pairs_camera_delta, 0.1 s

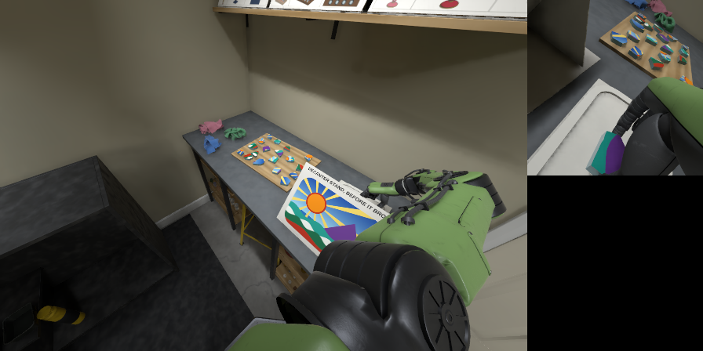R 455 125 764, -6 74 67, -76 -47 45, 29, tips 15 16 124, 15 76 126, 6 45 63, -10 43 56. Base. Head -40 45. Camera 712, 0 -71 -71

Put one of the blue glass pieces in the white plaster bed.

position x=+0 y=+12 z=+11 grip=-15 thumb thumb_x=+1 thumb_y=+11 thumb_z=-1 index index_x=+1 index_y=-12 index_z=-2 middle middle_x=+0 middle_y=+0 middle_z=+0 ring ring_x=+0 ring_y=+0 ring_z=+0 | base forward=+0 left=+0 turn_left=+0.0 | head pan=+0.2 tilt=+0.0
